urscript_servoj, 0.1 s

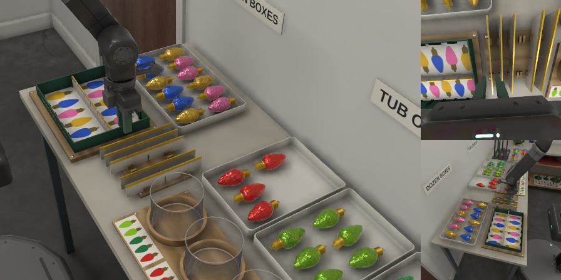R joints 7 45 105 1 31 -8, 457 -110 853, 0 1 -100, 2 -100 -1, 20. Torso joints 490. Base. Camera 54 -1092 1722, 42 62 -66, 85 -53 4
servoj([0.1148, 0.7769, 1.8291, 0.0135, 0.5332, -0.1458])
rq_move(208)
set_torso([0.490])
set_base([0.000, 0.000, 0.0000])

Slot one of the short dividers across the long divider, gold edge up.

servoj([0.1153, 0.8053, 1.8257, 0.0016, 0.5159, -0.1187])
set_base([0.000, 0.000, -0.0001])
